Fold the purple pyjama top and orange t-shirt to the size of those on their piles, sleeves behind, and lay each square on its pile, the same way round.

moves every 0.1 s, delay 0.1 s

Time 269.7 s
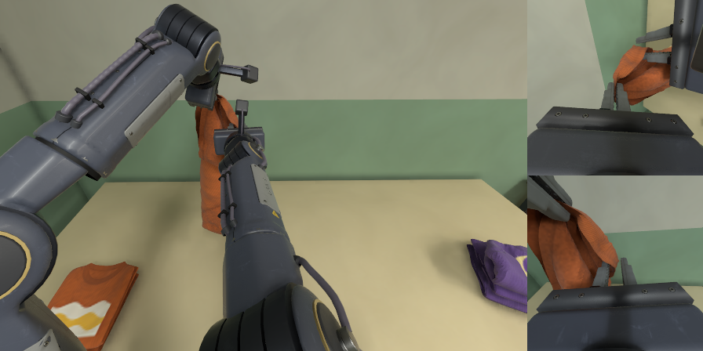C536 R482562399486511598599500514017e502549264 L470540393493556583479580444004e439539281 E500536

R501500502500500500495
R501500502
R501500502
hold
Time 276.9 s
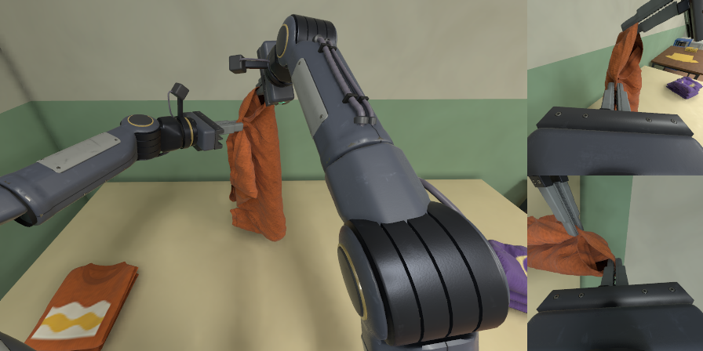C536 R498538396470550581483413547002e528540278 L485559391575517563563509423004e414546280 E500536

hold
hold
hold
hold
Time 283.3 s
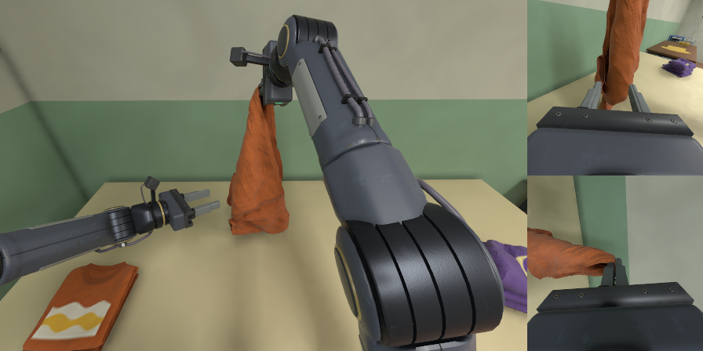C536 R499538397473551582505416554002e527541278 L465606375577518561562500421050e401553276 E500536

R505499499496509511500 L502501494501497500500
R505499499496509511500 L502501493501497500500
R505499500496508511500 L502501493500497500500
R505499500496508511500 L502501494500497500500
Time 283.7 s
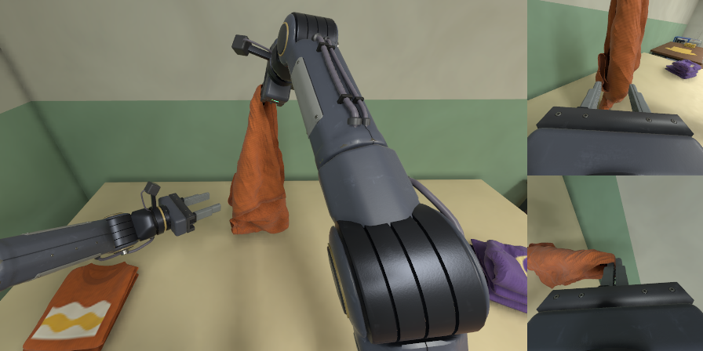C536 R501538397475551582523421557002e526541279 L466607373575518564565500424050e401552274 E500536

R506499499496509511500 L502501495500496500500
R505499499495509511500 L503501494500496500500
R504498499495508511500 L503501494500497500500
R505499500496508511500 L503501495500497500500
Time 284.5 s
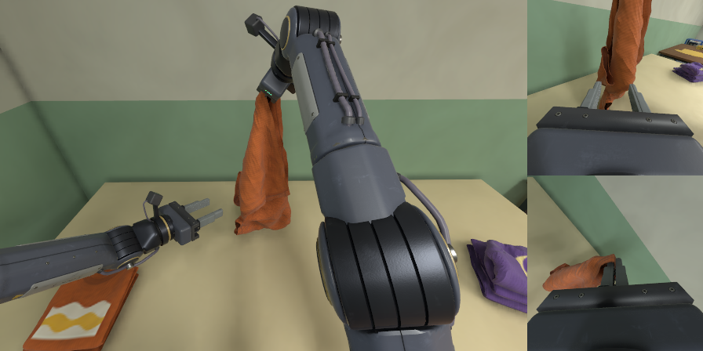C536 R504538397479555581559441555002e524543281 L467609369568518571572500431050e403549270 E500536

R505499500496509511500 L504501495501497500500
R505499499497509511500 L503501495500497500500
R505499499498508511500 L503501496500497500500
R505499499498509511500 L503501495500497500500
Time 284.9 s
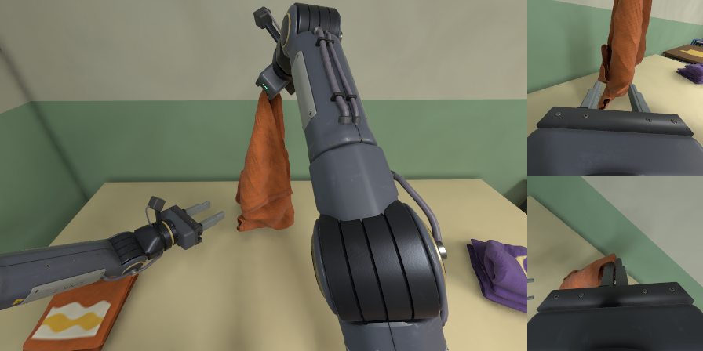C536 R505538398480555581576456548002e524543282 L468610367564518574576500434050e404548270 E500536

R505499499498509511500 L503501495
R504499499498509511500 L504501495500498500500
R504499499498509512500 L504501496500497500500
R504499499498509511500 L505501496500497500500
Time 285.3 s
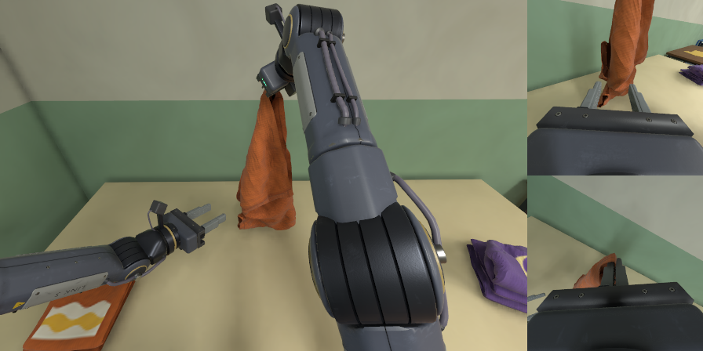C536 R507538398482555582586469540002e523544282 L469610366562518576577500437050e405547269 E500536

R504499499498509511500 L505501496500497500500
R504499499498509511500 L505501496500497500500e507496501
R504499499498509511500 L505501495500498500500e514493502
R504499499498509511500 L506502495500498500500e519490503
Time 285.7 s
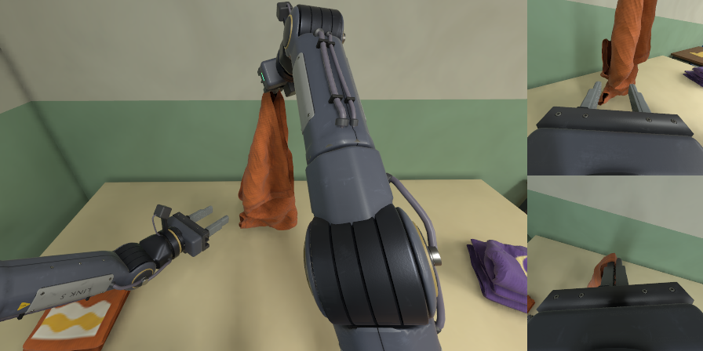C536 R508538398484555582595487527002e522544282 L471611364559518579580500440050e409545270 E500536

R504499499498509511500 L506501496500497500500e522490503
R504499499498509511500 L506501496500497500500e523490503
R504499499498509511500 L506500496500497500500e523490502
R504499499498509511500 L506501496e523492503
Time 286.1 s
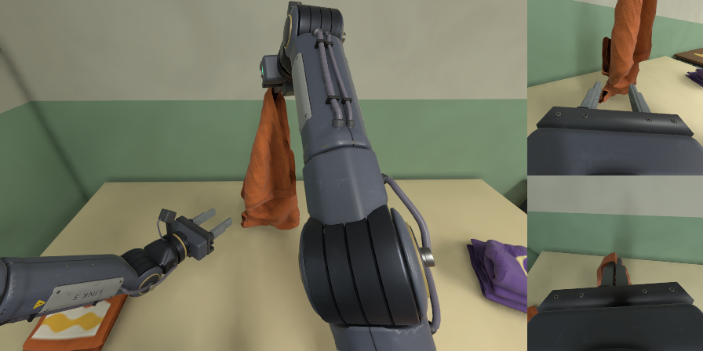C536 R509538398486555582599501516002e521544282 L472612363556517581582500443050e418541271 E500536

R504499499498509511500 L506501496500498501500e523493503
R504499499498508511500 L506502497500497501500e523493503
R503499499498509511500 L507501497500497500500e523494503
R503500499498509511500 L507501497500497500500e522495503
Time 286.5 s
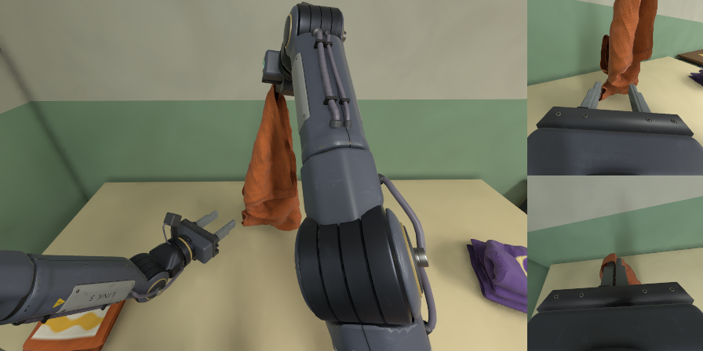C536 R510538399488555582598520501002e520545283 L475613362553518583585500447050e427538271 E500536

R503499499498509511500 L506501496501497500500e522496502
R504499499498509511500 L507501496501497500500e521497502
R504499499498509511500 L507501497500497500500e521497501
R504499499498509511500 L507501497500497500500e520497501
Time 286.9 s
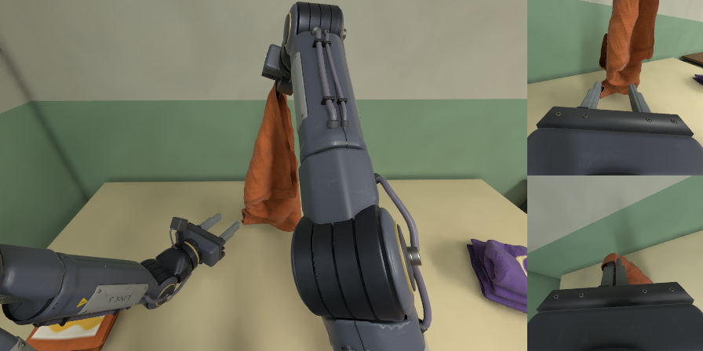C536 R511538399490556582594533489002e519546284 L477613361549517585587500450050e436536272 E500536

R503499499498509511500 L507501497500497500500e519498502
R502499499499507509500 L506501498e515498501
R502499499499505506500 L504501498500499500500e511499501
L502500498
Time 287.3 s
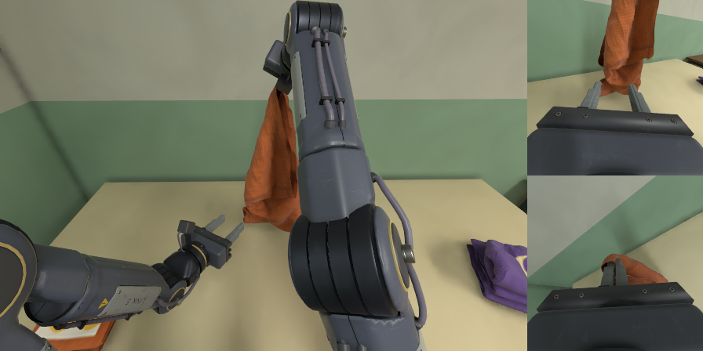C536 R512538399491557582586546478002e519546285 L479614360547517587588500453050e442536272 E500536

R501499499500501501500
hold
hold
hold
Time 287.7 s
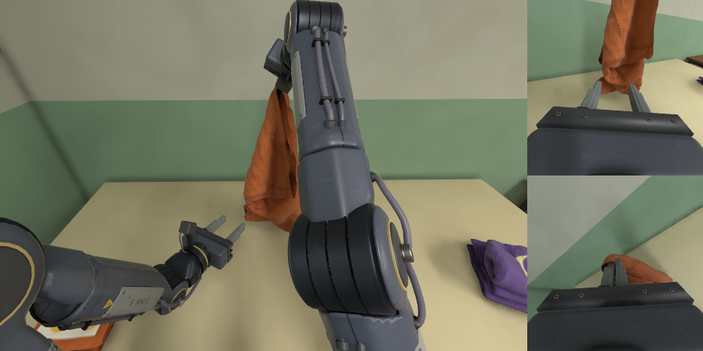C536 R512537399491557582585547476002e519546285 L480614360546517587588500453050e443536272 E500536

hold
hold
hold
hold
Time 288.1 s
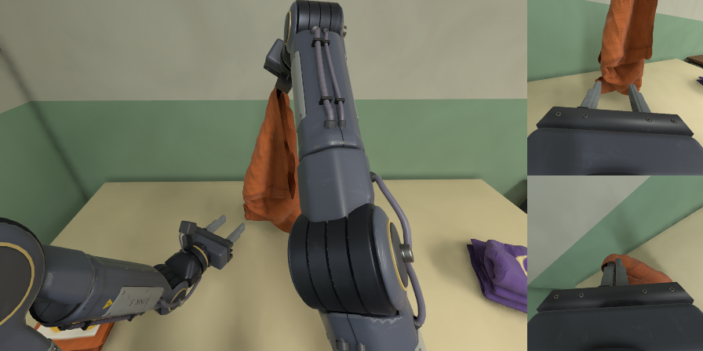C536 R512538399491557582585547476002e519546285 L480614360546517587588500453050e443536272 E500536

hold
hold
hold
hold
hold
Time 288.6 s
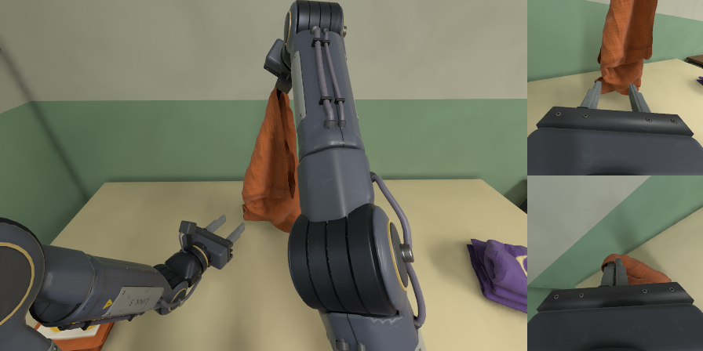C536 R512538399491557582585547476002e519546285 L480614360546517587588500453050e443536272 E500536

hold
hold
hold
hold
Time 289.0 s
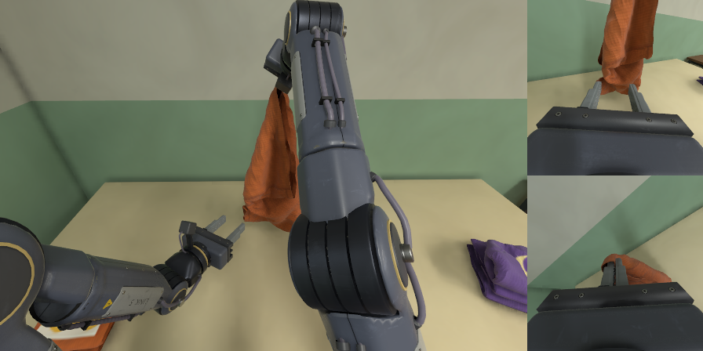C536 R512537399491557582585547476002e519546285 L480614360546517587588500453050e443536272 E500536

hold
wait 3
R499495499501501502500 L501495499500500501500
R498491500503501504500 L501491499499501501500e494497488
R497486501504502506500 L500486498498502501500e490497482
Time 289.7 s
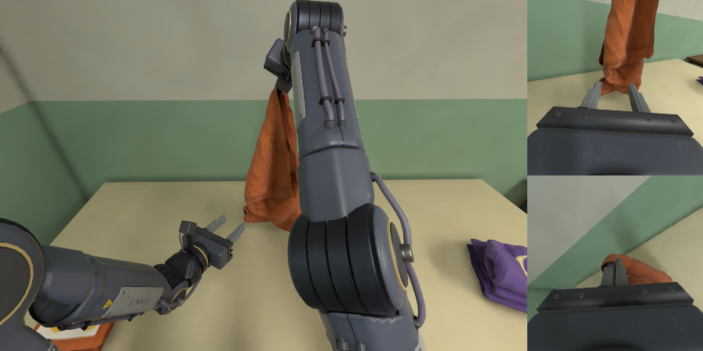C536 R512536399491556582584548476002e519546285 L480613360546518587588501453050e441535269 E500536

R497482502506502507500 L500483499498503501500e487497479
R496481503506502508500 L501481499498503502500e484498477
R497483503506502508500 L501482499497503502500e483500479
R497483502506503509500 L501482499497502501500e483501482
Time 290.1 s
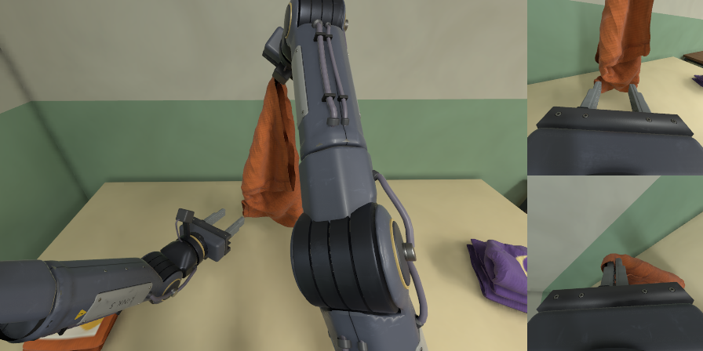C536 R510530401488549586578558478002e520546286 L480606360549522584586501449050e435535260 E500536

R497485501506503509500 L500484499498502501500
R497486501505503509500 L501484499499502501500
R498487501504503509500 L502485499499501501500
R498488500504504509500 L503485499499501501500
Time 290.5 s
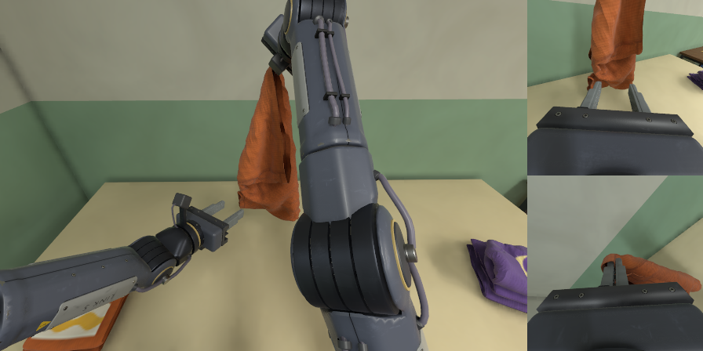C536 R509523402486540591568571479002e520546286 L480599360551525582585500447050e427536255 E500536

R498488500504504509500 L503486498499501501500
R497489500504503509500 L503486498499502500500
R498490500504503509500 L503487499
R499492499503503507500 L502489499499501501500
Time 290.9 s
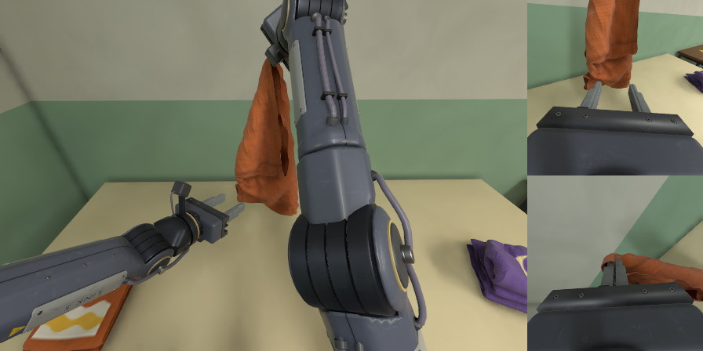C536 R508520403486534593558579480002e519546285 L481594360553527580583500445050e422537252 E500536

R500494499502502505500 L502492499
R500497499
L501498499
hold
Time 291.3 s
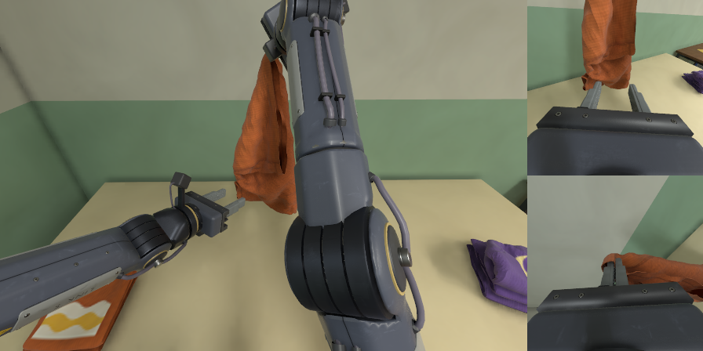C536 R507518403486531594553582481002e519546285 L481592360553528580583500445050e420538251 E500536

hold
R501499498
hold
hold
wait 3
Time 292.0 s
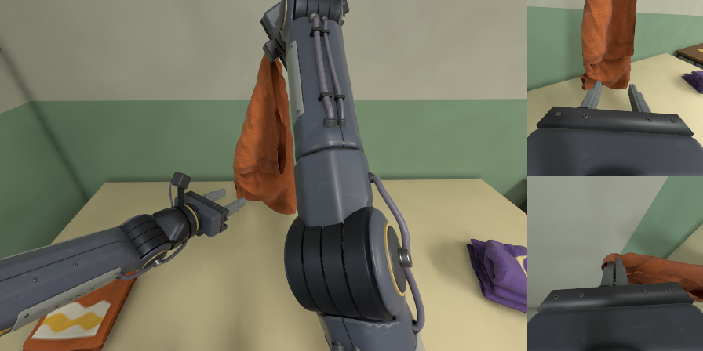C536 R507518403486531594553582481002e519546285 L481592360553528580583500445050e420538251 E500536

hold
hold
hold
R502499498500502503500
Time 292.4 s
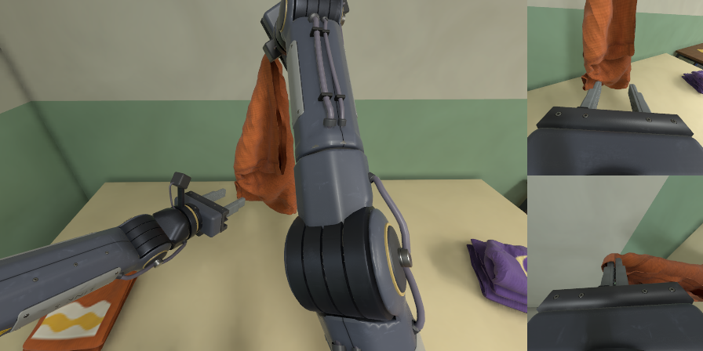C536 R507518403486531594553582481002e519546285 L481592360553528580583500445050e420538251 E500536

R502499498500503507500
R503499499500505510500
R504499499499507512500
R505499498499507514500
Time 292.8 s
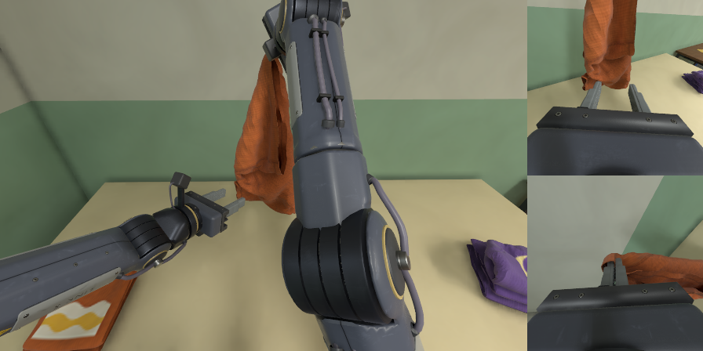C536 R508518403489530595543587477002e517547284 L481592360553528580583500445050e420538251 E500536

R505499498499507514500
R505499498499508514500
R504499498499508514500
R504499498499507514500
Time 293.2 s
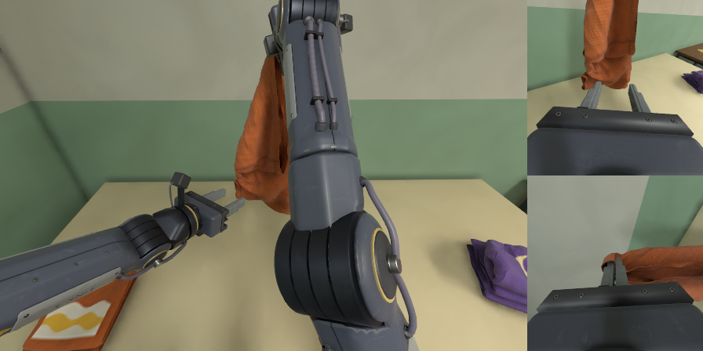C536 R510518402494530595519594472002e516548284 L481592360553528580583500445050e420538251 E500536

R504499498499507514500
R505499498499507514500
R505499498499508514500
R505499498500508514500
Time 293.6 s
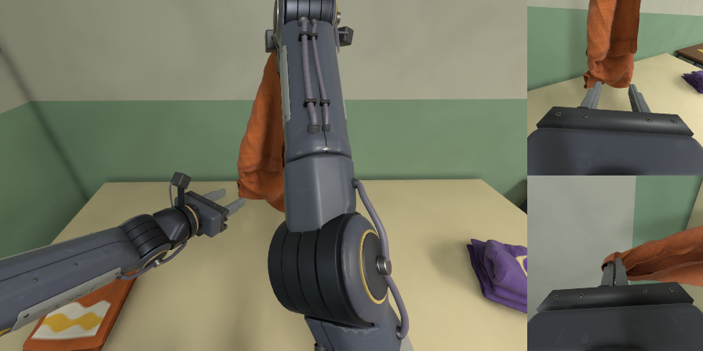C536 R511518402497531595496595469002e515548285 L481592360553528580583500445050e420538251 E500536

R505499498500507514500
R504499498500507514500
R505499498500507514500
R505499498501507514500
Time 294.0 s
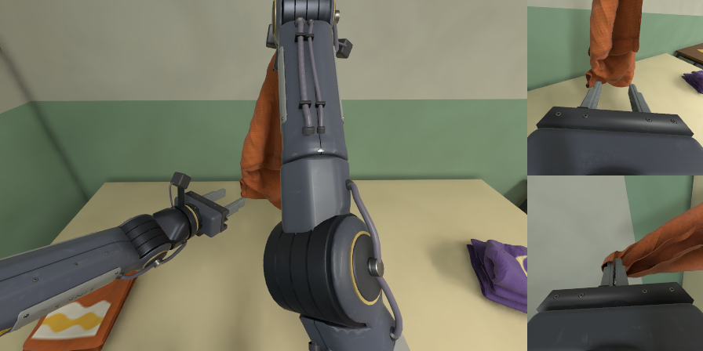C536 R513518402501531595476593471002e513549285 L481592360553528580583500445050e420538251 E500536

R505499498501507513500
R505499498501508514500
R505499499501508514500
R505499498501508514500
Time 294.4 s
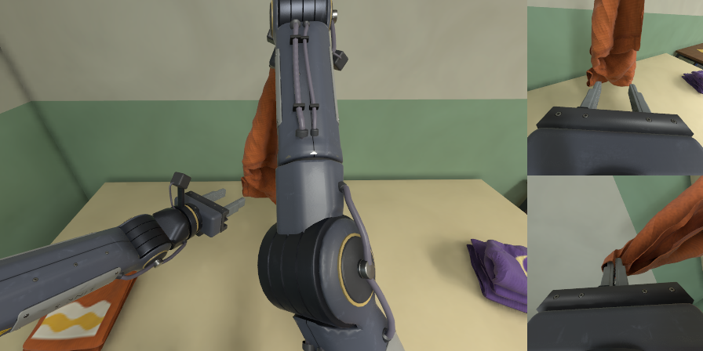C536 R515518402506530595453585476002e512550286 L481592360553528580583500445050e420538251 E500536

R505499498501507514500
R505499498502507514500
R505499498502507514500
R505500498501507514500
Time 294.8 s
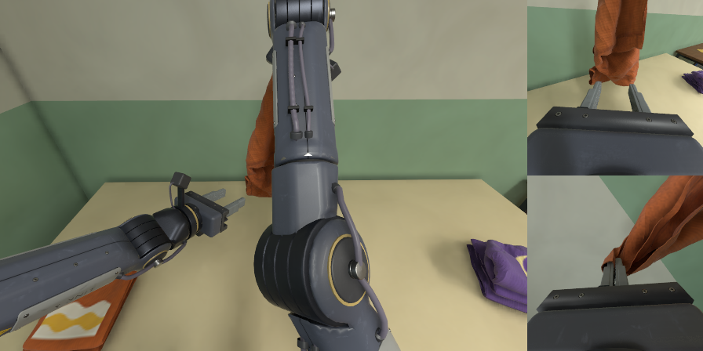C536 R516518402509530595434574484002e511551286 L481592360553528580583500445050e420538251 E500536

R505499498501507513500
R505499498501506511500
R503499498500505508500
R502499498500502504500
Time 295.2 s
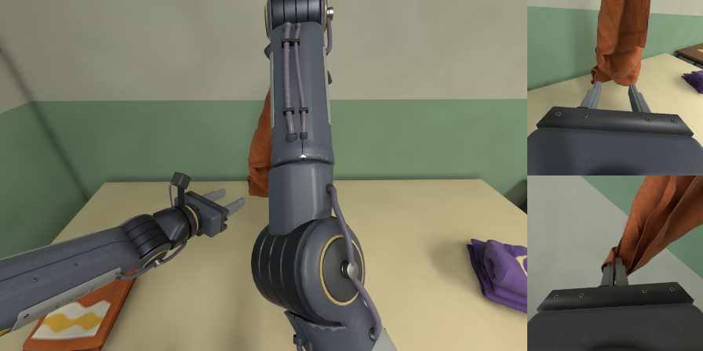C536 R518518401512530594423563490002e511552287 L481592360553528580583500445050e420538251 E500536

hold
R501499498501500501500
hold
R501499499
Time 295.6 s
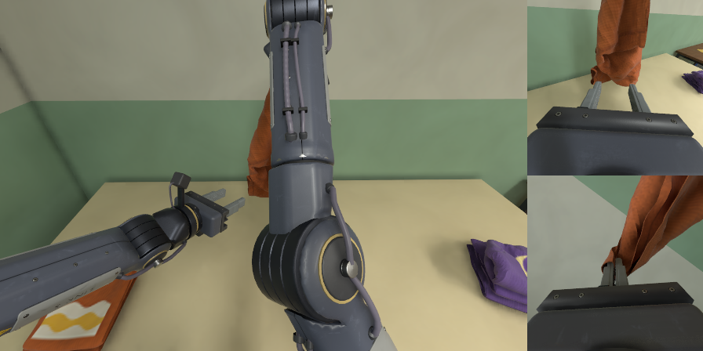C536 R518518401513531594421561491002e511552287 L481592360553528580583500445050e420538251 E500536

hold
hold
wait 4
L503500498
L506501497500501502500
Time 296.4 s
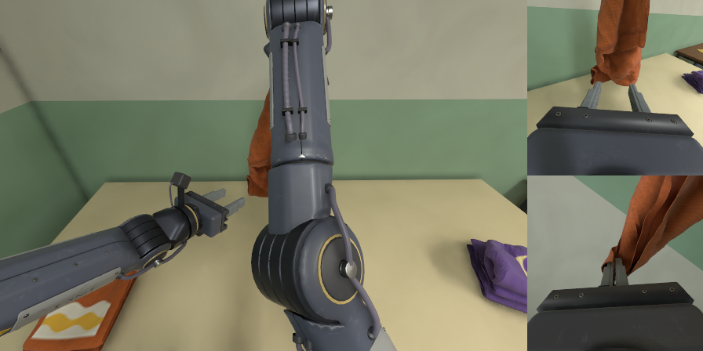C536 R518518401513530594421561491002e511552287 L481592360553528580583500445050e420538251 E500536

L511503496499503504500
L514504496499503506500
L517507495499504508500
L521508493498505509500
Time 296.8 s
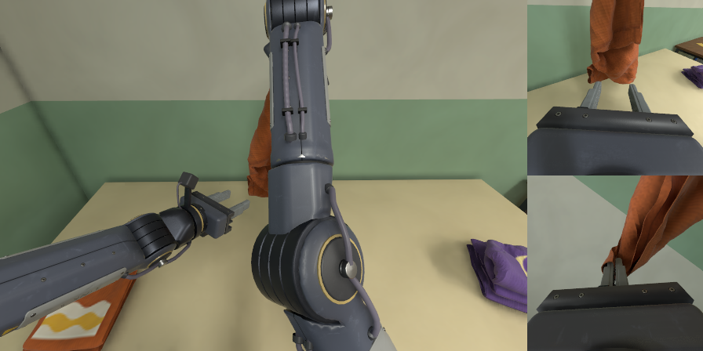C536 R518518401513530594421561491002e511552287 L487594359554533577580506441050e423537253 E500536

L524510493498505510500e509497508
L526511493499505512500
L526512493499505513500
L528512493500505514500
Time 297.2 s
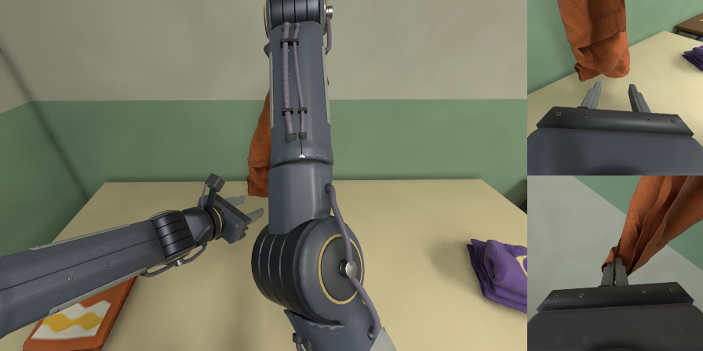C536 R518518401513530594421561491002e511552287 L497599356553544572574518435050e428536256 E500536

L528513495501504514500e515498516
L528512497502503514500e514499520
L528510501503501514500e516500524
L529508504504499513500e519501526
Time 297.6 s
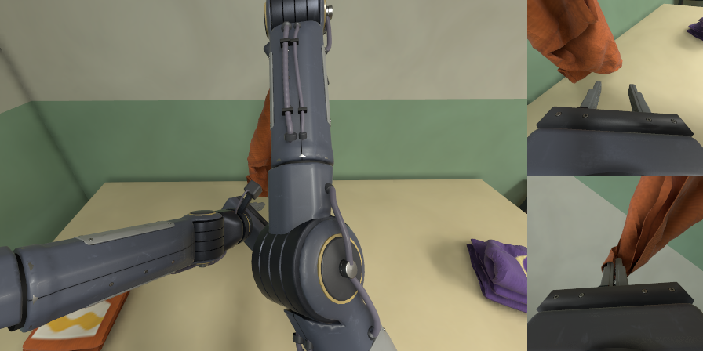C536 R518518401513530594421561491002e511552287 L509604356546553571566534433050e434535264 E500536

L528506506506497511500e520503529
L528503509508495508500e520505532
L529499510508494505500e520508535
L529495511509492502500e519511537
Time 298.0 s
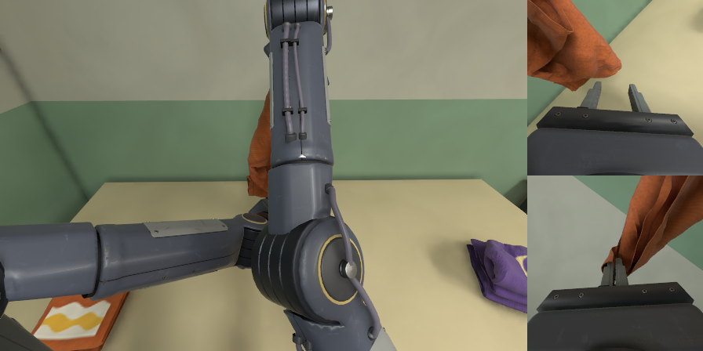C536 R518518401513530594421561491002e510552287 L519606359535551578564547440050e443537277 E500536

L527491510509491498500e517515539
L526487509509490494500e514518540
L521483508509489491500e512520538
L517481508509488488500e510522536
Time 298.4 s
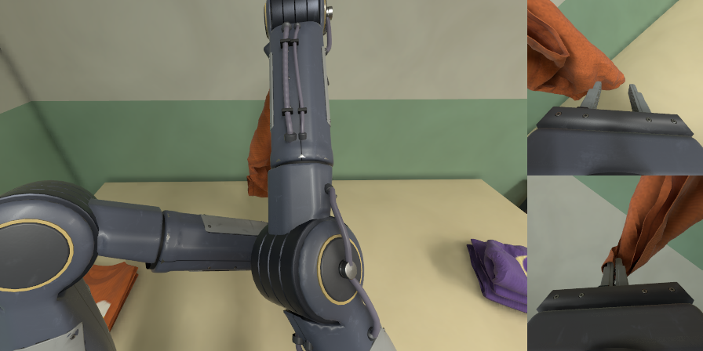C536 R518518401513530594421561491002e510552287 L531601364525538589575550458050e449544293 E500536

L511479507508488486500e507523535
L505478507506487484500e504524533
L498478508505487483500e502524530
L493480508504486483500e501525527
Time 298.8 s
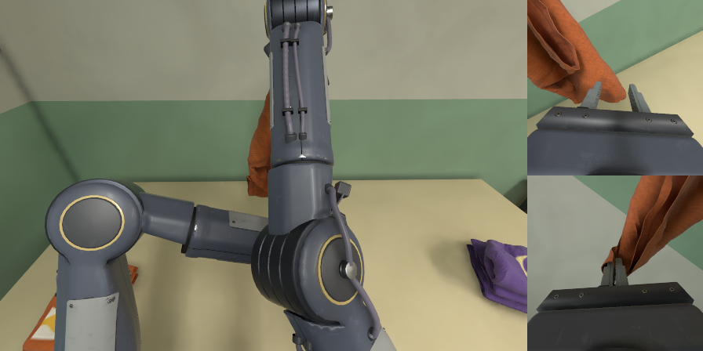C536 R518518401513530594421561491002e510552287 L534593367516527595590537475050e451554307 E500536

L489482508503486484500e501524524
L486484507502487485500e500522521
L485487506502488486500e499520518
L485491505502489488500e499518515
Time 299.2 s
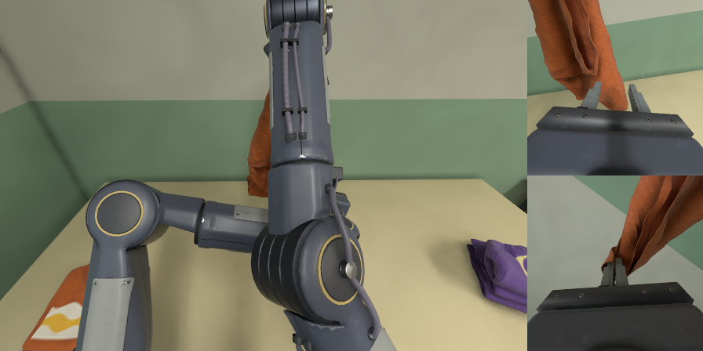C536 R518518401513530594421561491002e510552287 L528586371500521598599512497050e450563316 E500536

L486493505501491490500e499515511
L488495504500493492500e499511508
L492496502500495495500e500508506
L496498500500497498500
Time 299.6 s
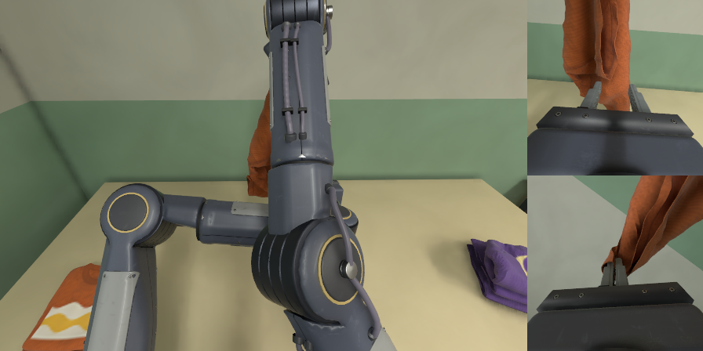C536 R518518401513530594421561491002e510552287 L524584373493521597600501507050e450568320 E500536

hold
hold
hold
L499499502501499500503
L497499507501497500506
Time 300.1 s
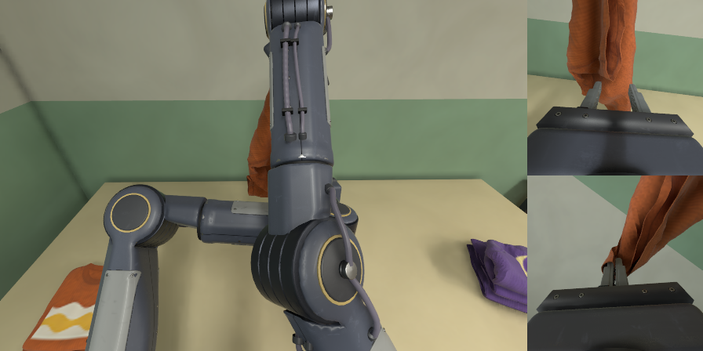C536 R518518401513530594421561491002e510552287 L523584373491521597600500509050e450568320 E500536

L495499512500495500500
L494499515500494500500
L494499517501494500500
L495500517501495500500
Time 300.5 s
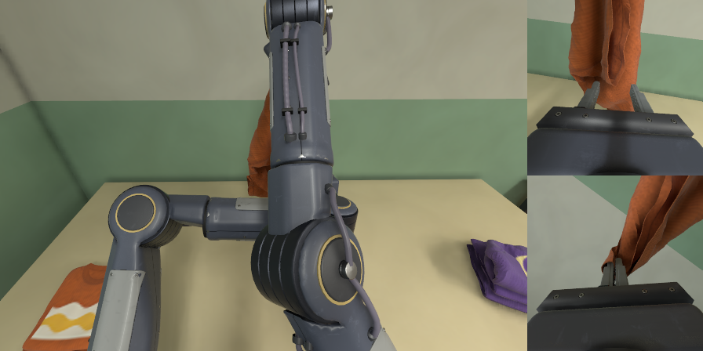C536 R518518401513530594421561491002e510552287 L521583379484521597599500516056e452569320 E500536

L495502517500497500500
L495503516500497500500
L495503514
L497503509500498500500e501508505
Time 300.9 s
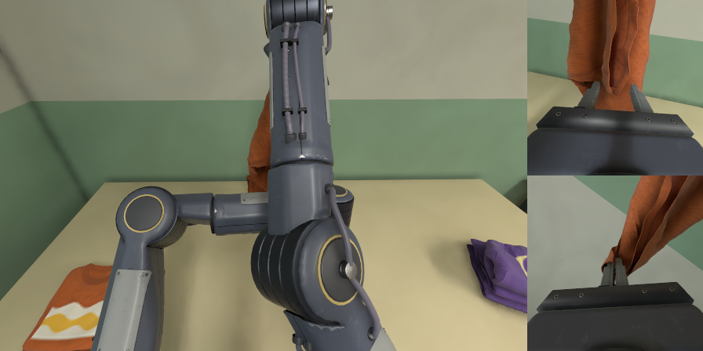C536 R518518401513530594421561491002e510552287 L518585387478520596598500522056e454571321 E500536

L498502504
hold
L500498499
hold
hold
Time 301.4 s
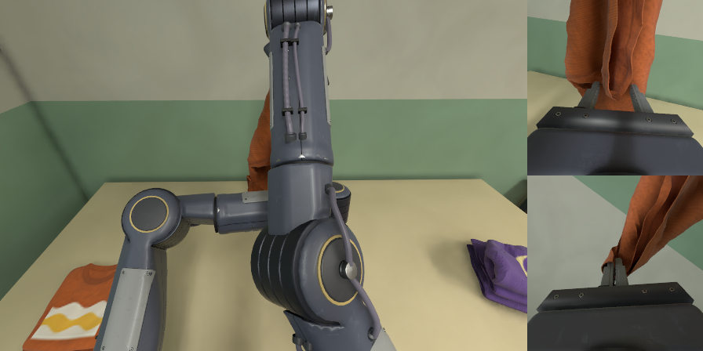C536 R518518401513530594421561491002e510552287 L518585389477521595597500523056e454573322 E500536

hold
hold
hold
L499499499
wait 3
L500499499500500500491
L500499498
hold
hold
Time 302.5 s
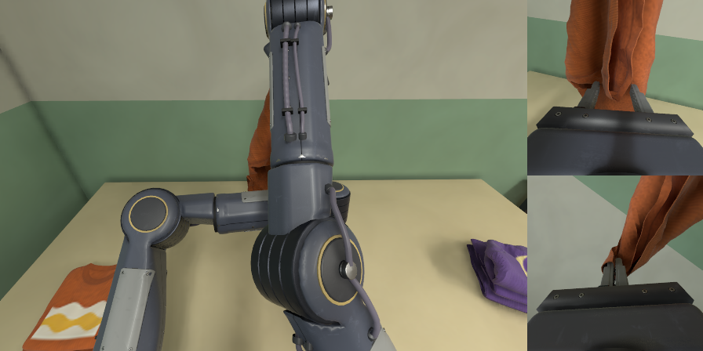C536 R518518401513530594421561491002e510552287 L518585389477521595597500523056e453572322 E500536

hold
hold
L500500499500500500492
L499499499
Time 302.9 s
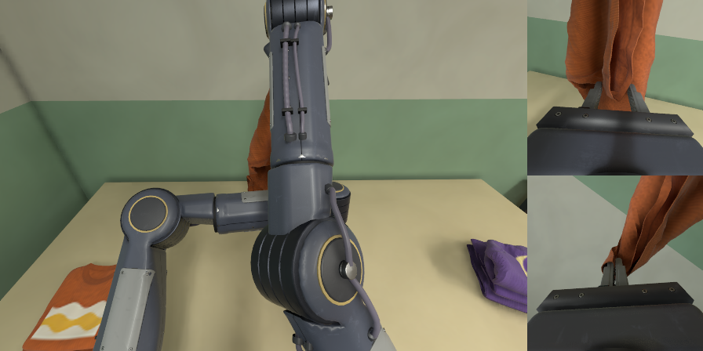C536 R518518401513530594421561491002e510552287 L518585389477521595597500523039e453572322 E500536

hold
hold
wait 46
L500500498501500500490
hold
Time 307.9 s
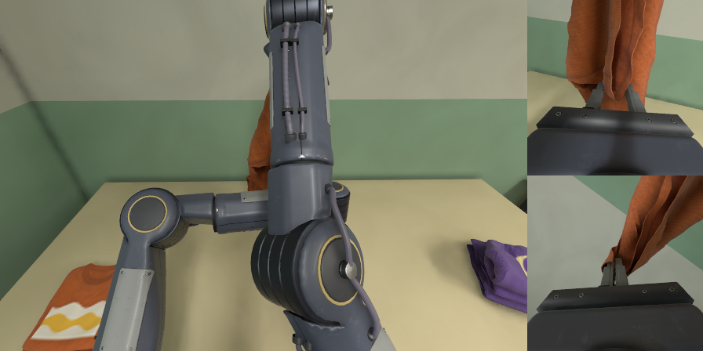C536 R518518401513530594421561491002e510552287 L517585389477521595597500523039e453572322 E500536

hold
hold
hold
hold
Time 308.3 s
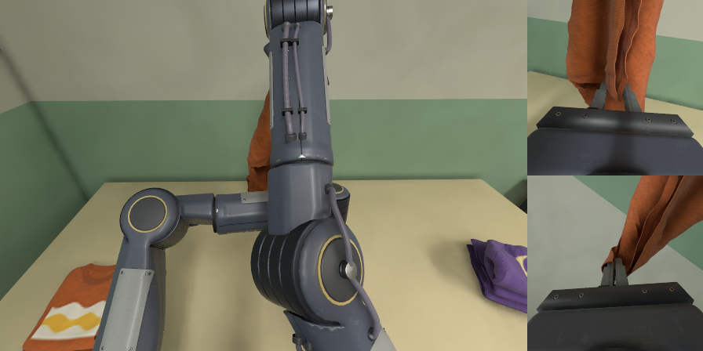C536 R518518401513530594421561491002e510552287 L517585389477520595597500523029e453572322 E500536

L499499499500500500490
L499499499500500500490
hold
L500499498
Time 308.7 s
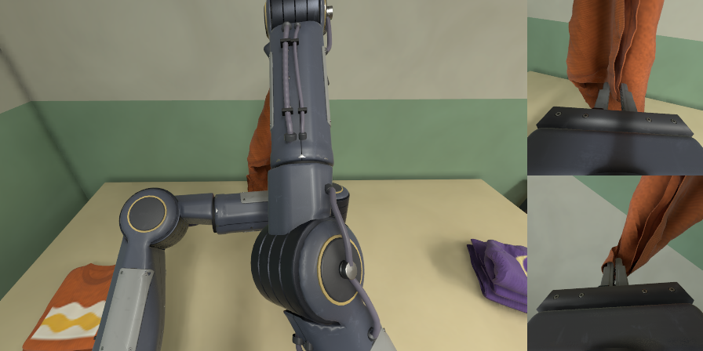C536 R518518401513530594421561491002e510552287 L517585389477520595597500523019e453572322 E500536

L500499498500500500491
hold
hold
hold
L499499499500500500495
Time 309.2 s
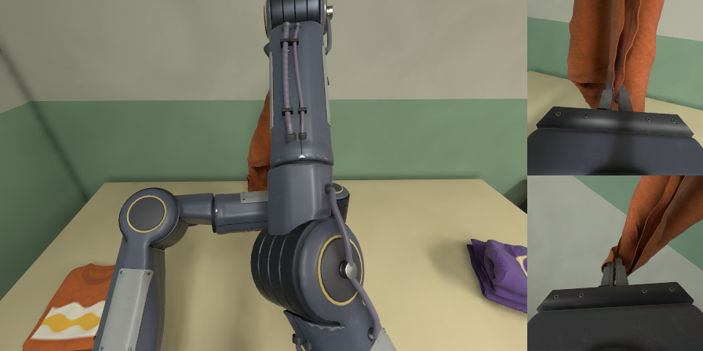C536 R518518401513530594421561491002e510552287 L517585388477520595597500523009e453572322 E500536

L499499499500500500495
hold
hold
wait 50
R501500498498497493500 L495499496503506503500
